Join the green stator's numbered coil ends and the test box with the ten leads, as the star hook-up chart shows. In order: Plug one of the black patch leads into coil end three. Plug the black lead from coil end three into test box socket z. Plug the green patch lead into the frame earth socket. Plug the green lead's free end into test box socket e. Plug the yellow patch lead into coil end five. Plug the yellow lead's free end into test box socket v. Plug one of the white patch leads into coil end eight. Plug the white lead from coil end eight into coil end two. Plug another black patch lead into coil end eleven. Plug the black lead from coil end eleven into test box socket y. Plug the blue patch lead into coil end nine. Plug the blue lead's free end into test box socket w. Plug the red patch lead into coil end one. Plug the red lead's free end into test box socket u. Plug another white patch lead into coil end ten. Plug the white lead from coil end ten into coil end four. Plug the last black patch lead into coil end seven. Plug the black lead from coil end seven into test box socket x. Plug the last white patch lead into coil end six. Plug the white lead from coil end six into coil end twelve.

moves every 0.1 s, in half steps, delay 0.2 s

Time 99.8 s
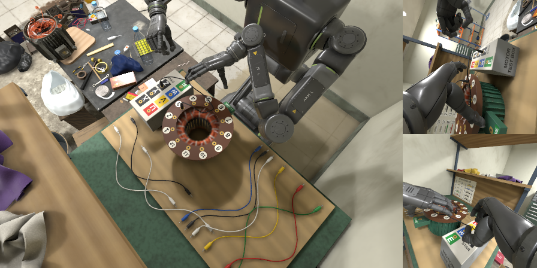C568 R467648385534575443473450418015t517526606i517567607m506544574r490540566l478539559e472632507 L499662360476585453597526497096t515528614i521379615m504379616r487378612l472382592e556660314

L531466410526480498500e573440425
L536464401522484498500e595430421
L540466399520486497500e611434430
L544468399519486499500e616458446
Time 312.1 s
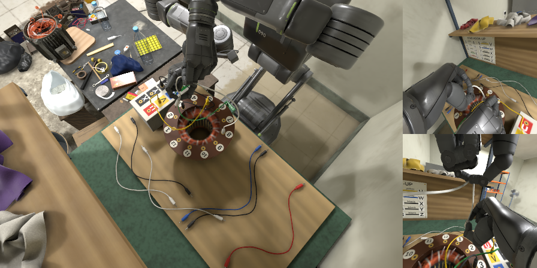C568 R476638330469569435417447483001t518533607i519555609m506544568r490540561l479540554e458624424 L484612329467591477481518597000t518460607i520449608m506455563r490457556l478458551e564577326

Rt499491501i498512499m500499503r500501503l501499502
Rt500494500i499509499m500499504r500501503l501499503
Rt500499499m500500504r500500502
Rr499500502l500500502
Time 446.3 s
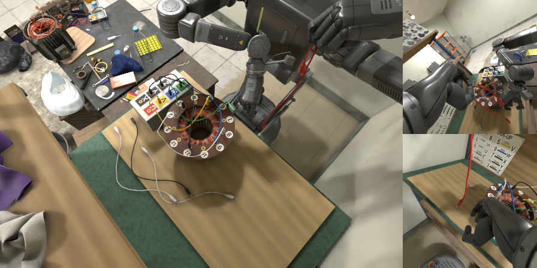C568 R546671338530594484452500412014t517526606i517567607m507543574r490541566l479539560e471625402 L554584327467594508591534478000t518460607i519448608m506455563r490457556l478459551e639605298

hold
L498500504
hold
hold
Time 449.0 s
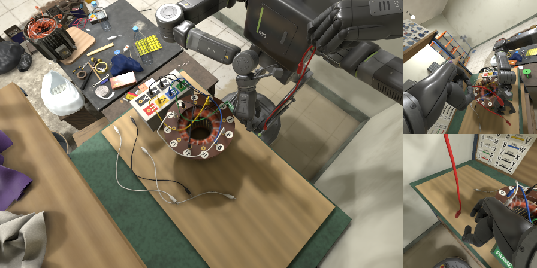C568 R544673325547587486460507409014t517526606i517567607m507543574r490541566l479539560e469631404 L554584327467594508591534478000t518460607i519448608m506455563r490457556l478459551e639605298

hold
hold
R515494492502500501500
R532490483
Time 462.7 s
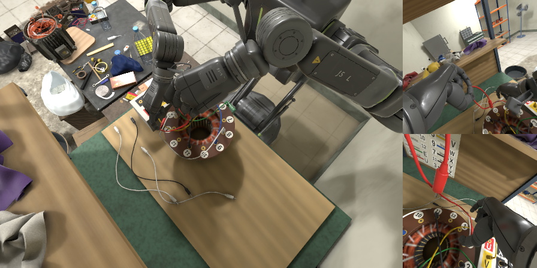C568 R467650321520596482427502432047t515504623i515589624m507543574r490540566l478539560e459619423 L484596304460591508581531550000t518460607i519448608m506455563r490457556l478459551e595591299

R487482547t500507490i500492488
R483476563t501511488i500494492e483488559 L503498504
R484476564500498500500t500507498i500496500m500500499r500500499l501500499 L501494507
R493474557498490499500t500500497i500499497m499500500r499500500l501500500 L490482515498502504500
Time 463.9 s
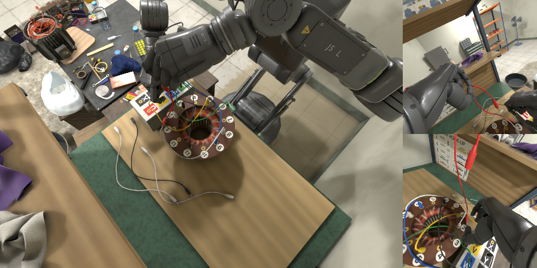C568 R468642338529594484450500414017t517524607i517569608m506543574r490540566l479539560e454621441 L475584313452588505580542543000t518460607i519448608m506455563r490457556l478459551e588587304

Rt500504498i500496498m500500499r500500499l500500499 L489456521497502505500
R502498501t500502500i499500500m500501500l500500499 L494458515
Rt500501500l500500501 L496460512499500502500
Ri500502501l500500501 L500460509
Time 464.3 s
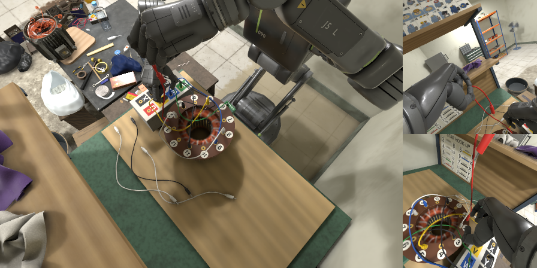C568 R469641338530594484453500412013t517526606i518566607m506543574r490540566l479539559e454621442 L471574319449586503579546540000t518460607i519448608m506455563r490457556l478459551e583582309

Ri500501500 L503462508
L505462507
Rm500499500 L507464508
L511466506
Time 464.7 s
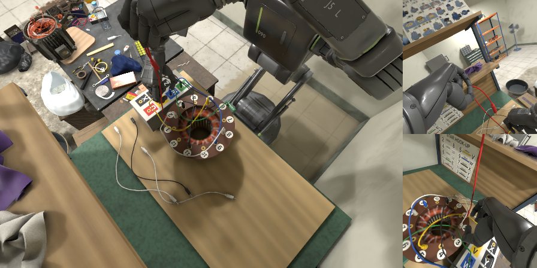C568 R469642338530594484453500412014t517526606i517567608m506544574r490540566l479539560e454621442 L471568320448586503579547540000t518460607i519448608m506455563r490457556l478459551e581580312

L514468503
L517472502
L520476501e511488506
L521478502
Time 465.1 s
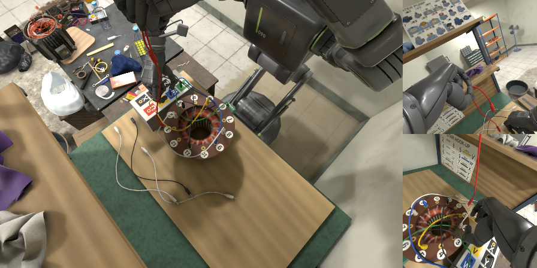C568 R469642338530594484453500412014t517526606i517568608m506543574r490540566l478539560e454621442 L472561321448586503579547540000t518460607i519448608m506455563r490457556l478459551e580577315

L523478503
L521480502
L521480500
L515484501
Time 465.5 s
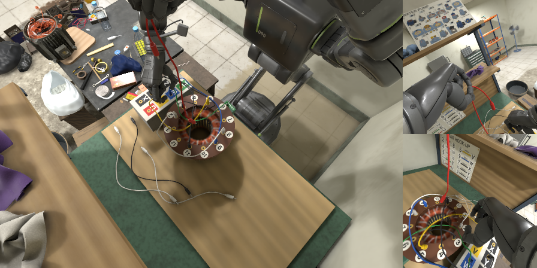C568 R469641338530594484453500412014t517526606i517568608m506543574r490540566l478539560e454621442 L476557321448585503579547540000t518460607i519448608m506455563r490457556l478459551e582575315

L508492502
hold
hold
hold
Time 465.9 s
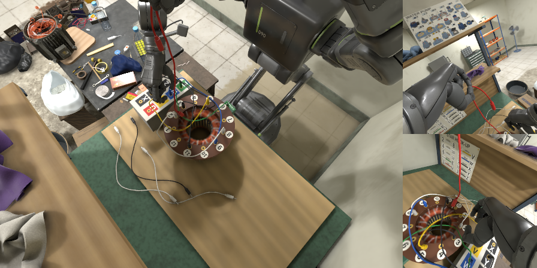C568 R469642338530594484453500412014t517526606i517568608m506543574r490540566l478539560e454621442 L478554321448585503579547540000t518460607i519448608m506455563r490457556l478459551e583574316

hold
R504498500 L503498499
hold
R504498500
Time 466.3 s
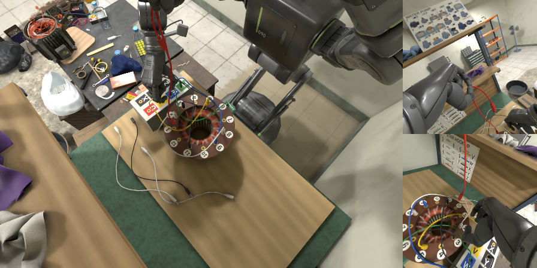C568 R469642338530594484453500412014t517526606i517568608m506543574r490540566l478539560e454621442 L478554321448585503579547540000t518460607i519448608m506455563r490457556l478459551e583574316

L504498500
hold
hold
hold
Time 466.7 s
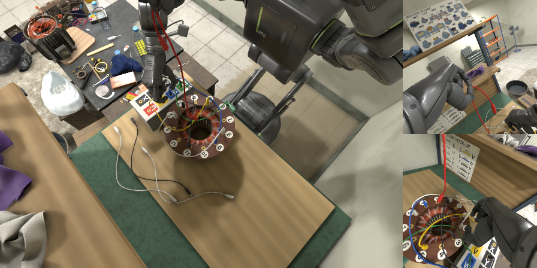C568 R469642338530594484453500412014t517526606i517568608m506543574r490540566l478539560e454621441 L478554321448585503579547540000t518460607i519448608m506455563r490457556l478459551e583574316

hold
hold
hold
hold
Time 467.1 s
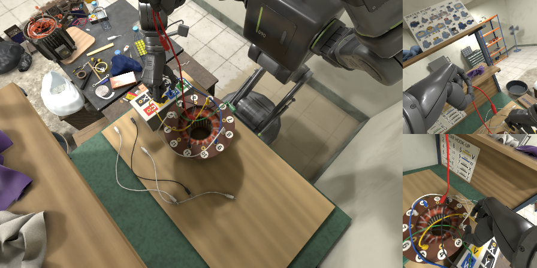C568 R469642338530594484453500412014t517526606i517568608m506543574r490540566l478539560e454621441 L478554321448585503579547540000t518460607i519448608m506455563r490457556l478459551e583574316

hold
hold
hold
hold
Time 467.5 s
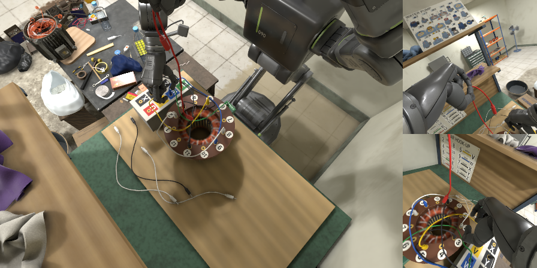C568 R469642338530594484453500412014t517526606i517568608m506543574r490540566l478539560e454621441 L478554321448585503579547540000t518460607i519448608m506455563r490457556l478459551e583574316

hold
hold
hold
hold
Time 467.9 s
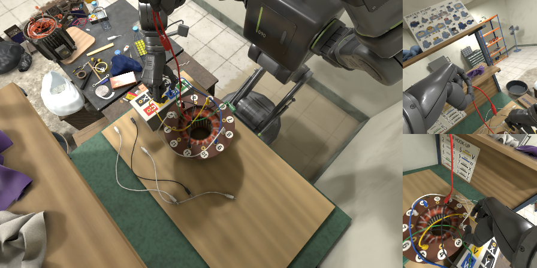C568 R469642338530594484453500412014t517526606i517568608m506543574r490540566l478539560e454621441 L478554321448585503579547540000t518460607i519448608m506455563r490457556l478459551e583574316

hold
hold
hold
hold
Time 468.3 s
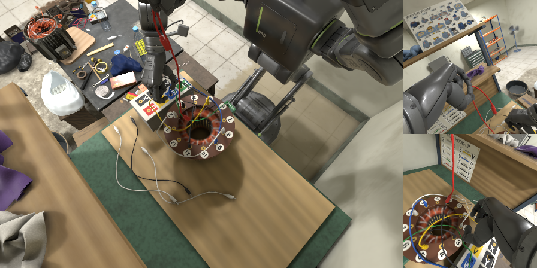C568 R469642338530594484453500412014t517526606i517568608m506543574r490540566l478539560e454621441 L478554321448585503579547540000t518460607i519448608m506455563r490457556l478459551e583574316

hold
hold
hold
hold
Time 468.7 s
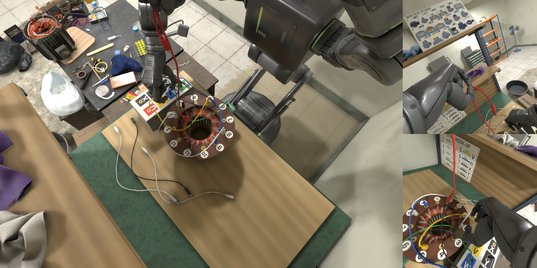C568 R469642338530594484453500412014t517526606i517568608m506543574r490540566l478539560e454621441 L478554321448585503579547540000t518460607i519448608m506455563r490457556l478459551e583574316

hold
hold
hold
hold
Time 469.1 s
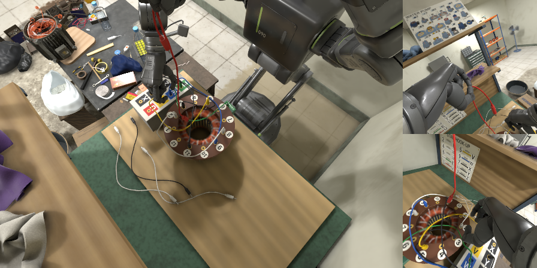C568 R469642338530594484453500412014t517526606i517568608m506543574r490540566l478539560e454621441 L478554321448585503579547540000t518460607i519448608m506455563r490457556l478459551e583574316

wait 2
R507502474508502489500
R510506447517502477500
R512510425522502471500
R517508425522502471500
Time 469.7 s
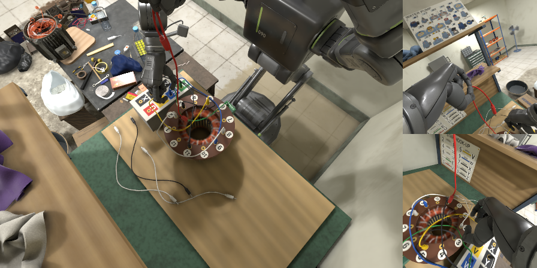C568 R470642336532593485452503412014t517526606i517568608m506543574r490540566l478539560e454621439 L478554321448585503579547540000t518460607i519448608m506455563r490457556l478459551e583574316

R531502437516502479500
R541494452508502489500i500499500
R542488468t500501500e520486466
R536488478e516486474
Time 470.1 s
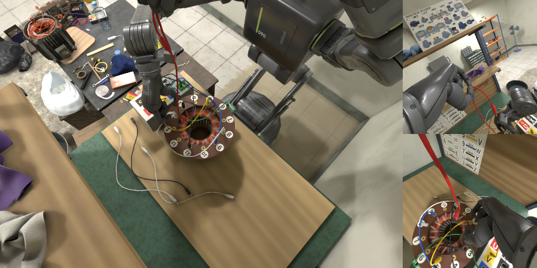C568 R474644322550587498454525415014t517526606i517568608m506543574r490540566l478539560e461620419 L478555320448586503579547540000t518460607i519448608m506455563r490457556l478459551e583574316

R521492491e507494490
Re504498493
hold
hold
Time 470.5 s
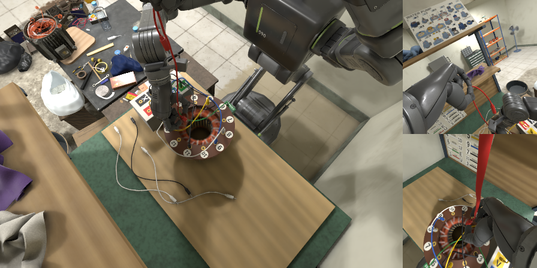C568 R481642317551586499454526415013t517527606i517567608m506543574r490540566l478539560e464618414 L479554321448585503579547540000t518460607i519448608m506455563r490457556l478459551e583574316

hold
hold
hold
hold
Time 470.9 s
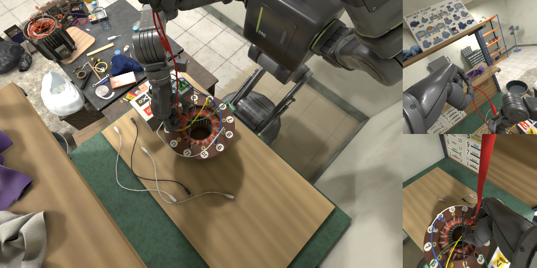C568 R481642317551586499454526415013t517527606i517567608m506543574r490540566l478539560e464618414 L478554321448585503579547540000t518460607i519448608m506455563r490457556l478459551e583574315

R500498504
hold
hold
hold
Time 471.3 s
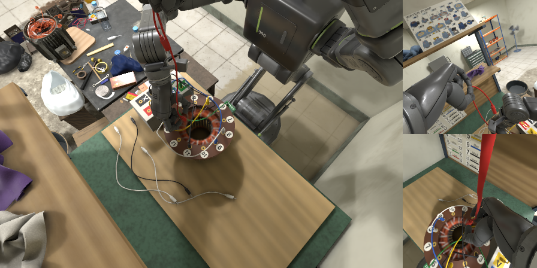C568 R481642317551586499454526415013t517527606i517567608m506543574r490540566l478539560e464618414 L479554321448585503579547540000t518460607i519448608m506455563r490457556l478459551e583574315

R500498500
R496498498
hold
hold
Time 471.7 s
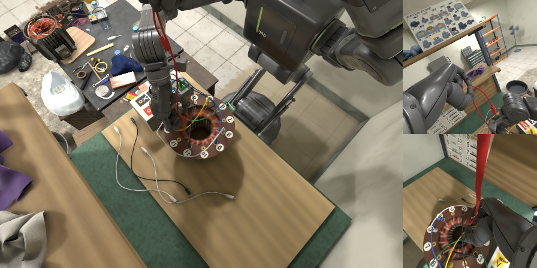C568 R480642317551586499454526415013t517527606i517567608m506543574r490540566l478539560e464618414 L479554321448585503579547540000t518460607i519448608m506455563r490457556l478459551e583574315

R501496503
hold
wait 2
R499500502i500498499
Rt500505499i501495498m500500498r500500499l500500498
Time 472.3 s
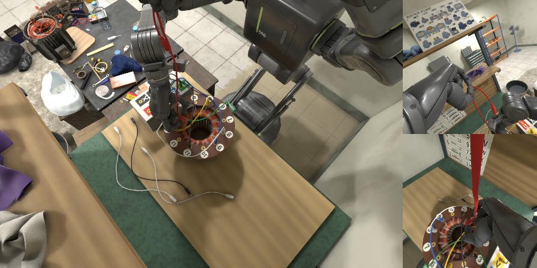C568 R480642316551586499454526415013t517527606i517567608m506543574r490540566l478539560e464618414 L478554321448585503579547540000t518460607i519448608m506455563r490457556l478459551e583574315

R499500502t500504500i500495500m500501500r500500501l501500500
Rt500504500i500496501r500500501
Ri500496501m500500501r500500501l500500501
Rt500502500i500495500
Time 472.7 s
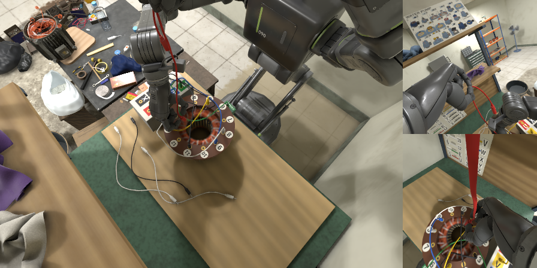C568 R480642316551586499454526415007t517531606i518563607m506543573r490540566l479539559e464618414 L478554321448585503579547540000t518460607i519448608m506455563r490457556l478459551e583574315

Rt500502500i501495500
Rt500503500i500495500
Rt500503500i500495500
Rt500501500i500495500
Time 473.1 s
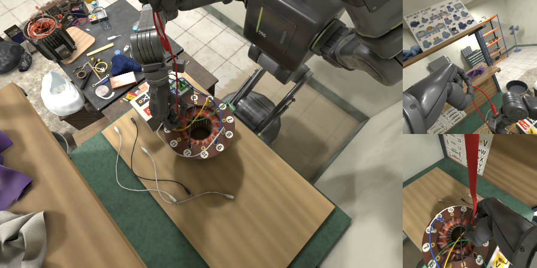C568 R480642316551586499454526415002t517534606i518557608m506543574r490540566l478539560e464618414 L478554321448585503579547540000t518460607i519448608m506455563r490457556l478459551e583574315

Rt501504497i501494496m500500499r500500499l501500499
Rt502511493i503489492m500500497r500500497l501500497
Rt502517489i503486488
Rt502517490m500500497r500500497l501500497
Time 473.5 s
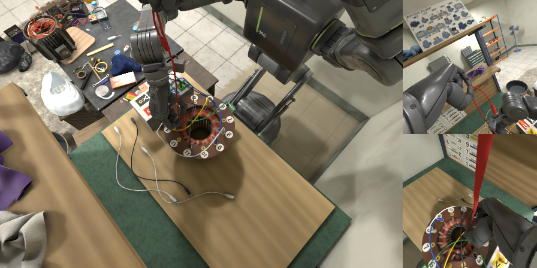C568 R480642316551586499454526415001t518534607i519555608m507543573r490540565l479539559e464618414 L478554321448585503579547540000t518460607i519448608m506455563r490457556l478459551e583574315

Rt502519489i504483488m500500497r500500497l501500497
Ri503483489m500500497r500500497
Rm500500497r500500497l500500498
Rm500500497r500500497l500500498
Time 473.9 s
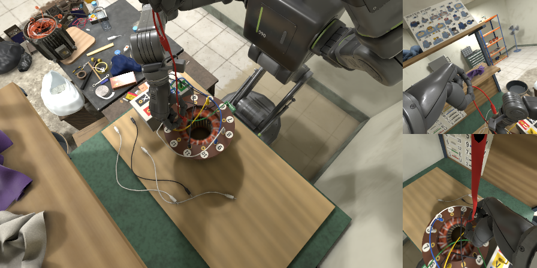C568 R480642316551586499454526415000t518534607i519555608m507543569r490540562l479539556e464618414 L478554321448585503579547540000t518460607i519448608m506455563r490457556l478459551e583574315

Rt502516491i503485490m500500497l500500498
R498496504t501512494i502489493m500500497r500501497l500501498 L503500499
R489492508499508506500t501509495i502491494m500500497l500501498 L511518483
R480488512499516515500m500501498 L521538464
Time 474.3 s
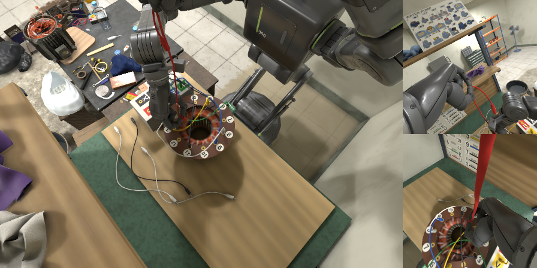C568 R480642316551586499454526415000t517534607i519555609m507543566r490540559l479539553e464618414 L478554321448585503579547540000t518460607i519448608m506455563r490457556l478459551e583574315

R475486514498520521500r499501499l500501499 L531558446
R473486513497520523500 L535570437503500499500e550548447
R473494513497520523500 L533582438507496495500e547546454
R475504514499522524500m500501499r500502499l500501500 L525590448511492492500e538544461
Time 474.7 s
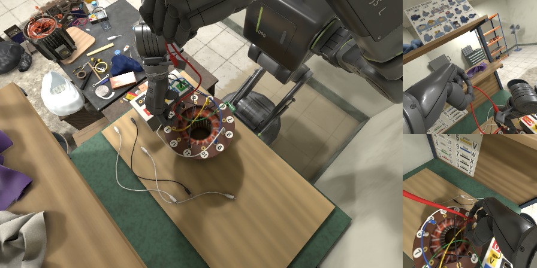C568 R475640318541591493443520420001t517534607i520555609m507544563r490541557l478541551e463616417 L483563312448585503579547540000t518460607i519448608m506455563r490457556l478459551e588579309

R480522512498520521500 L514598460515488488500e525538470
R485540512498516517500 L506602467519484485500
R493560510500512513500e494512508 L501604471523482483500
R497568505499510511500 L500600475525480482500
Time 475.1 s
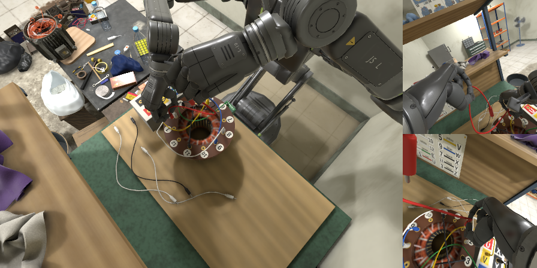C568 R469643320525596486430508429001t517534607i520555609m507545562r490543556l478542551e461613420 L487583302453588507579538549000t518460607i519448608m506455563r490457556l478459551e597588301

R501564503 L500586482522484484500
R503554504499502502500 L500568487515486488500
R501530503 L501536494508492493500
hold
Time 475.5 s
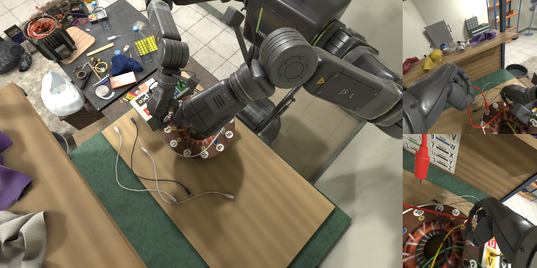C568 R468658320519597485425504433001t517534607i520555609m507545562r490543556l478542551e460618422 L487604296462591517574519564000t518460607i519448608m506455563r490457556l478459551e597596297

hold
hold
hold
hold
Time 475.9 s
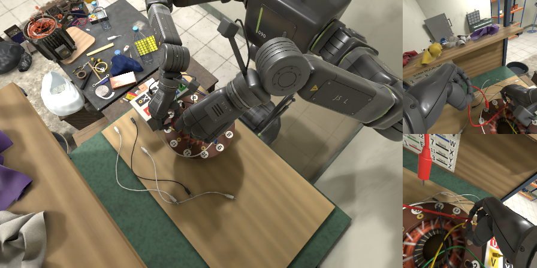C568 R469659320519597484425504433001t517534607i520555609m507545562r490543556l478542551e460619422 L488605296463591518574517565000t518460607i519448608m506455563r490457556l478459551e597596296

hold
R499498502 L498498504
hold
Rt502509495
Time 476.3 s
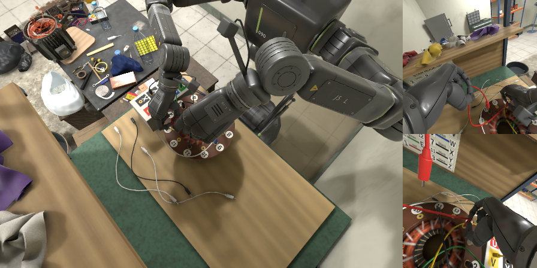C568 R468659320519597485425504433001t517534607i520555609m507545562r490543556l478542551e460619422 L487605296463591518574517565000t518460607i519448608m506455563r490457556l478459551e597596297

hold
hold
hold
hold
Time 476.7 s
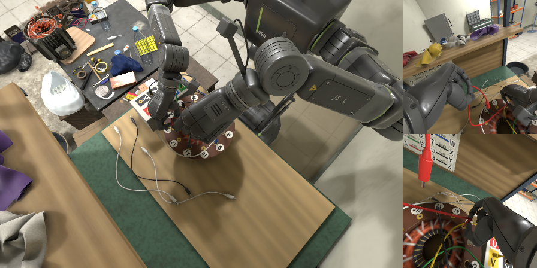C568 R468659320519597485425504433001t518534607i520555609m507545562r490543556l478542551e460619422 L487606296463591518574517565000t518460607i519448608m506455563r490457556l478459551e597596297

Rt501510495
R501502503499500502500i500490494
R501510503494500503500t502511494
R502516505491500504500
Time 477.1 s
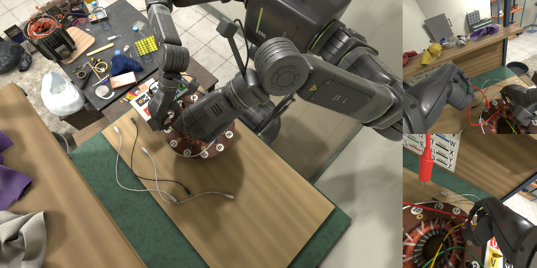C568 R468660320518597484425503433001t518534607i519555609m507545562r490543556l478542551e460619422 L487606296463591518574517565000t518460607i519448608m506455563r490457556l478459551e597596297

R500518504
R500512504t500512494i503489493
Rt499513493i502488492
Rt499514492i503486491
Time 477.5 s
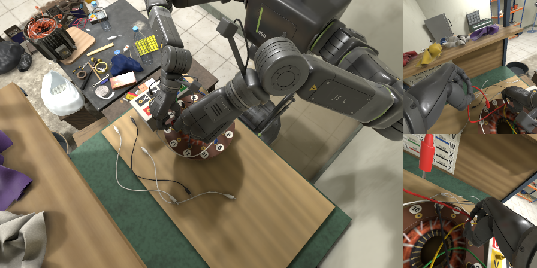C568 R468662320516597480425499433002t520534607i518555609m507545562r490543556l478542551e459621424 L487605296463591518574517565000t518460607i519448608m506455563r490457556l478459551e597596297

Rt500516491i503485490
Rt501517490i501483488
Rt502519490i503482488
hold
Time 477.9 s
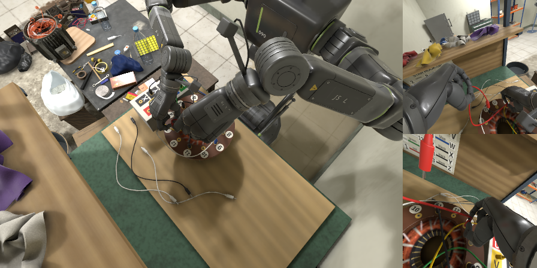C568 R468662320516597480425499433001t518534606i519556609m507545562r490543556l478542551e459621424 L487606296463591518574517565000t518460607i519448608m506455563r490457556l478459551e597596297

R501508503
R501512503
R501514503
hold
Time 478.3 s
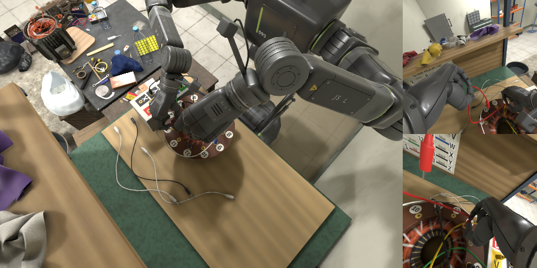C568 R468662320516597480425499433001t518534607i518556609m507545562r490543556l478542551e459621424 L487606296463591518574517565000t518460607i519448608m506455563r490457556l478459551e596596297

hold
R501504503
R501494503503500499500
R503494504501500494500
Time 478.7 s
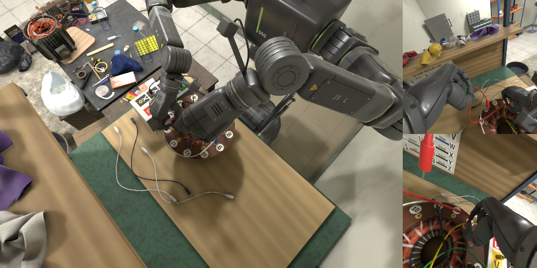C568 R468662320516597480425499433001t518534607i518556609m507545562r490543556l478542551e459622424 L487606296463591518574517565000t518460607i519448608m506455563r490457556l478459551e596596297

R504496502500500491500
R503502504499500493500
R503508504500500496500
Re500500500
